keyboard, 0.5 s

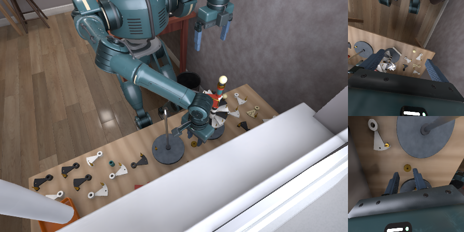R 76 615 313, 1 100 -1, -70 1 71, 37. L 131 378 591, 0 100 0, 85 0 53, 110. Base. Camera 677, -1 82 57, 100 1 0

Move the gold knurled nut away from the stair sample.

R> d1 f19 w4 e1
